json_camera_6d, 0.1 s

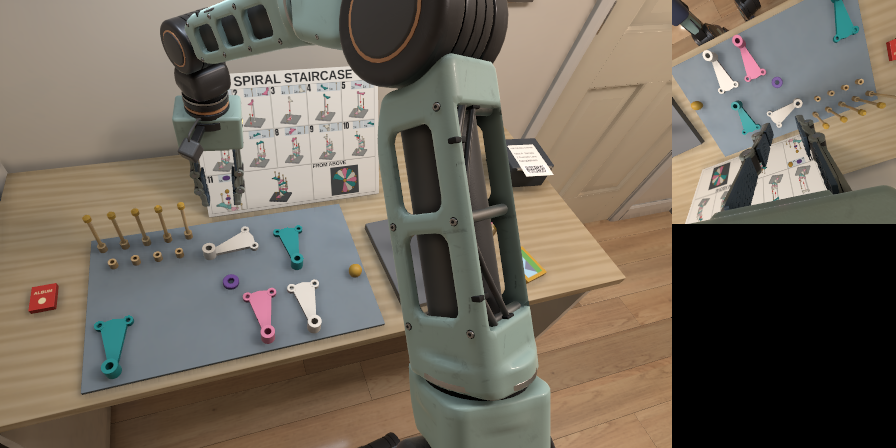R -204 -55 762, -10 64 77, -98 6 -17, 42. Base. Camera 770, 10 -63 -77
{"arm": {"position": [-0.204, -0.055, 0.762], "rotation": [0.151, 0.770, -0.620, -0.984, 0.056, -0.170], "gripper": 0.042}, "base": [0.000, 0.000, 0.000]}

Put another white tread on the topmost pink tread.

{"arm": {"position": [-0.238, -0.024, 0.797], "rotation": [0.252, 0.765, -0.592, -0.962, 0.131, -0.240], "gripper": 0.042}, "base": [0.000, 0.000, 0.000]}
